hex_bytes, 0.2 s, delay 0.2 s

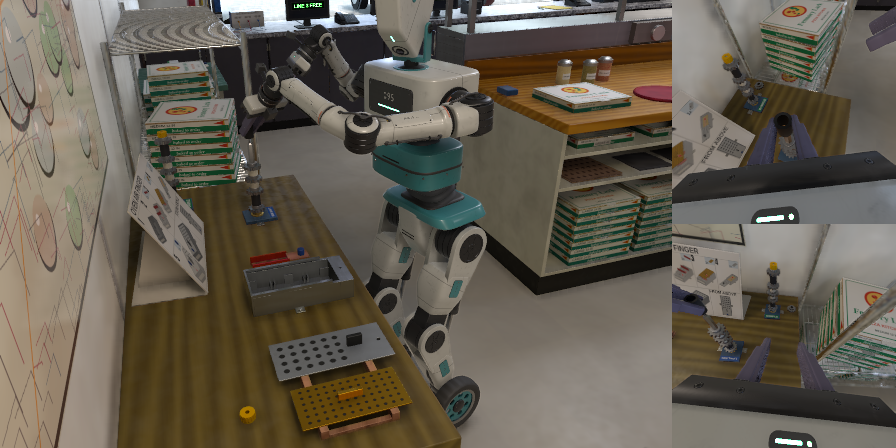R -237 470 1885, -69 71 -16, -23 0 97, 50. L -286 515 1642, -48 71 52, 73 0 68, 27. Base. Camera 818, -1 46 89, 100 3 0

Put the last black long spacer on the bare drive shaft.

8008008008008008009CD79B7FF861800800800FEC800800800
